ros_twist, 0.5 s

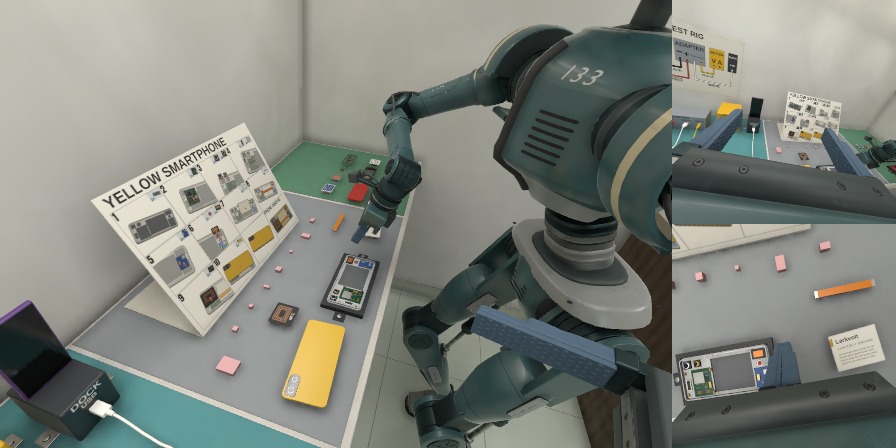R 364 -130 53, 38 -9 -92, -23 -97 0, 0. L 334 427 369, 86 -50 -7, -50 -86 5, 110. Base. Camera 412 519 546, 1 -82 -58, -100 -5 6

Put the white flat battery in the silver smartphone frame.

right_twist: {linear: {x: -0.068, y: -0.172, z: 0.002}, angular: {x: 0.03, y: 0.14, z: 0.15}}
right_gripper: {position: 0.066}
left_twist: {linear: {x: 0.000, y: 0.000, z: 0.000}, angular: {x: 0.00, y: 0.00, z: 0.00}}
left_gripper: {position: 0.110}
cmd_vel: {linear: {x: 0.000, y: 0.000}, angular: {z: 0.000}}
